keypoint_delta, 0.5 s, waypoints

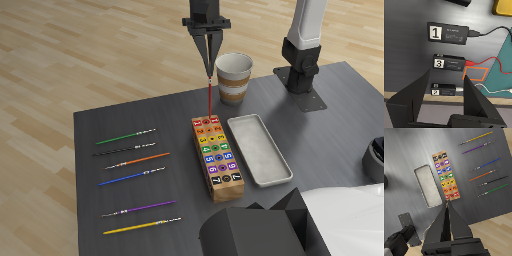R 25 374 552, 4 94 -33, -100 1 -9, 4. L 69 442 83, -3 100 -3, 17 -2 -99, 75. Camera 1360, -2 69 72, 100 2 0

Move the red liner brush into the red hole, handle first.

R499505508492501498501500500
